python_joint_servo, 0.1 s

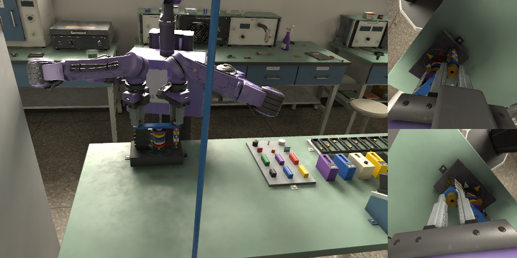R joints 103 38 100 126 68 121 163, 331 -69 166, 0 0 -100, -91 40 0, 23. L joints 92 35 111 131 -23 -134 -75, 301 71 167, 0 1 -100, 69 72 0, 23. Torso joints 621. Base. Camera 1267 162 698, -86 -2 -51, -6 100 5
right.servo_j([1.801, 0.655, 1.748, 2.205, 1.184, 2.117, 2.850])
right.gripper.move(0.023)
left.servo_j([1.612, 0.612, 1.944, 2.291, -0.405, -2.345, -1.308])
left.gripper.move(0.023)
torso.move(0.621)
base.move(0.000, 0.000, 0.000)

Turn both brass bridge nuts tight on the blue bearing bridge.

right.servo_j([1.809, 0.655, 1.744, 2.205, 1.184, 2.128, 2.846])
right.gripper.move(0.000)
left.servo_j([1.615, 0.613, 1.944, 2.290, -0.402, -2.345, -1.307])
left.gripper.move(0.000)
